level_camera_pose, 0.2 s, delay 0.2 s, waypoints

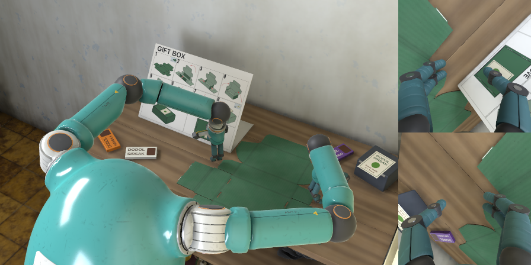R 429 1219 1125, 32 94 8, -91 33 -23, 69, tips 0 -44 146, 12 42 146, -12 42 146. L 46 1224 1353, -8 94 34, -24 -35 91, 70, tips 0 44 146, 12 -43 146, -12 -43 146. Base. Camera 2032, 0 65 76, 100 0 0
R607805531532594508409533477069t500500500i500500500m500500500 L511806588492594534476465591070t500500500i500500500m500500500 B500500500

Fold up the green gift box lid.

R607807531534594508409535476070t500499500i500501500m500501500 L511809588493594533476466591069t500501500
